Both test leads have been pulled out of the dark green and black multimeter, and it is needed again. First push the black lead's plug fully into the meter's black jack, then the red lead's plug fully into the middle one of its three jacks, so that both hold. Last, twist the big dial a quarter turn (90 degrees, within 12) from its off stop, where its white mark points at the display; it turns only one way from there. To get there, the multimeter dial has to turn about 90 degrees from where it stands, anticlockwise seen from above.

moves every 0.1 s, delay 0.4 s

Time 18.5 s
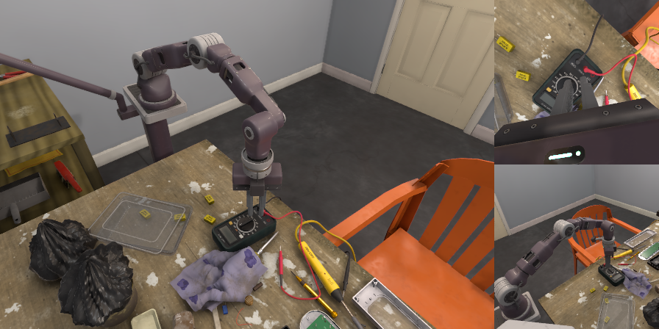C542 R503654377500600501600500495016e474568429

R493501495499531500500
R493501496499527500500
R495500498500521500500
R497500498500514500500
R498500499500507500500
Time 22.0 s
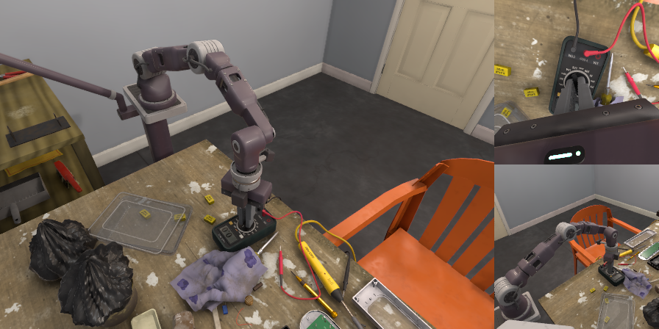C542 R497661374499600500592500461008e473571426

R501504500500466500500
R501504500500470500500
R501504500500475500500
R501504500500485500500
hold
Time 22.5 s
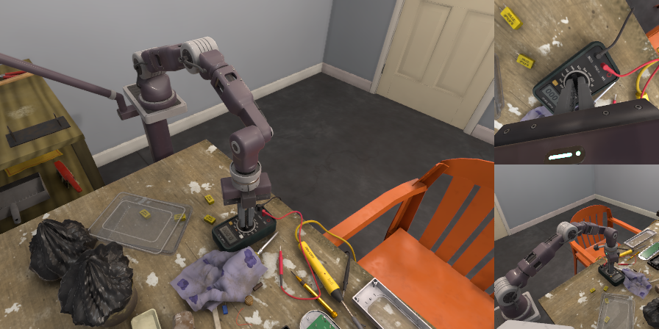C542 R497661374500600500597500525008e470569425

hold
R501502500
R501501500500499499510
hold
hold
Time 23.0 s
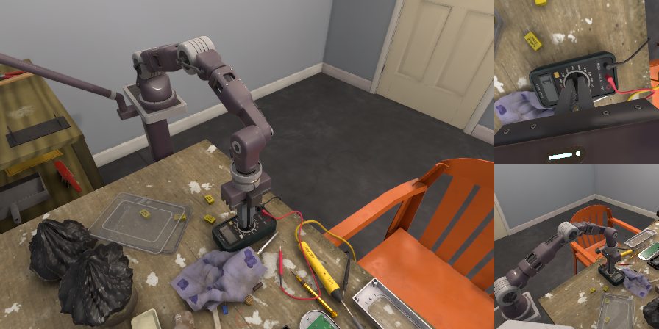C542 R497661374499600500583501556008e469569424

hold
R500500500
hold
R500498500
R500490500
R499478501500500500540
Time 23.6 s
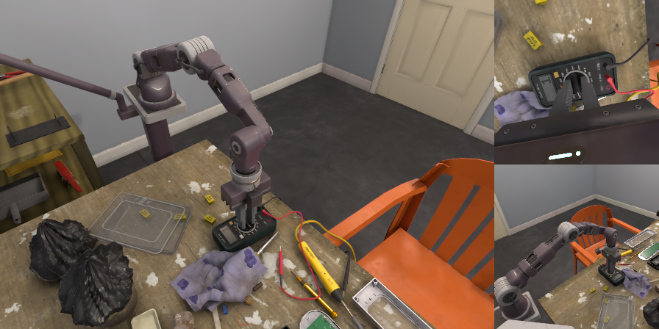C542 R497661374500600500583500556018e469569424

R497465503500500500540
R496456506500500500540
R495455508501500501540
R495460509501500501540
R496471507501500500530
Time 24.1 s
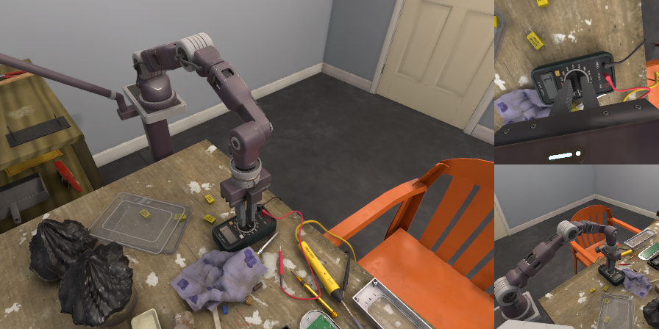C542 R497657374500600500583500556018e468566424

R497481505
R498491502
R499497501
hold
hold
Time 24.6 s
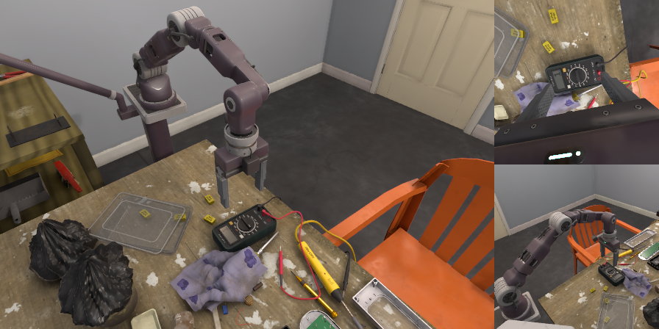C542 R494637377500600500583500556090e464554430

hold
hold
hold
hold
hold
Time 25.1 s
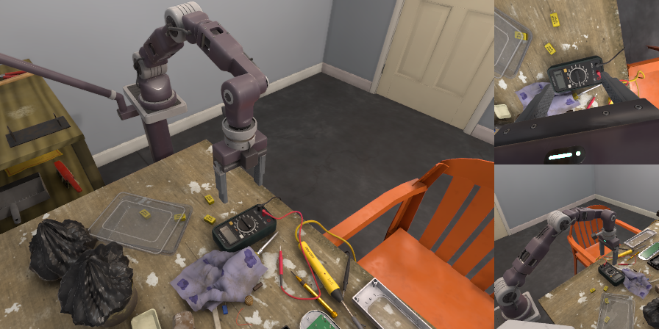C542 R494635378500600500583500556090e463553430

hold
hold
hold
hold
hold
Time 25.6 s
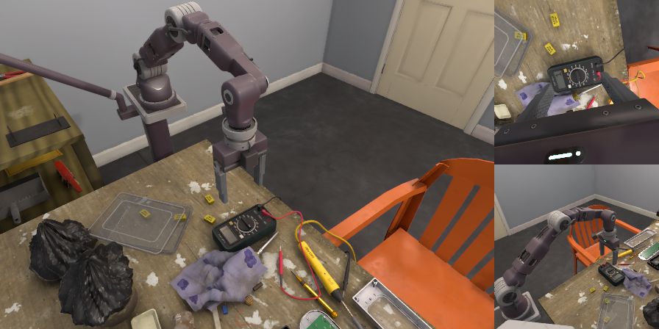C542 R494635378500600500583500556090e463553430

done
